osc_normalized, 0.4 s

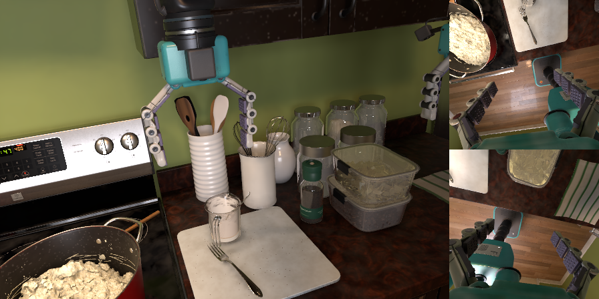R 479 -186 342, 0 0 -100, 0 -100 0, 116. L 469 304 369, 0 0 -100, 0 -100 0, 116. Camera 49 390 554, 89 -24 -39, -30 -95 -9

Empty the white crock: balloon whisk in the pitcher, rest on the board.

[0.002, 0.000, -0.003, 0.000, 0.000, 0.000, -1.00, 0.092, -0.079, -0.029, 0.010, -0.069, -0.028, -0.91]
